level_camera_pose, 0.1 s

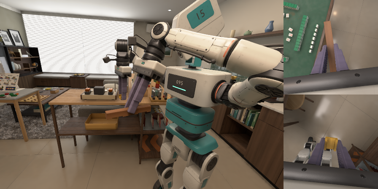R -95 229 652, 0 100 0, -46 0 89, 33. L -30 177 391, -37 91 -19, -47 0 88, 19. Base. Camera 517, 1 31 95, 100 -5 0
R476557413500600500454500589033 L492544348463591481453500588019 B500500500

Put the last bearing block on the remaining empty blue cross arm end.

R476557413500600500454500589021 L492544348464591481453500588008 B495500503
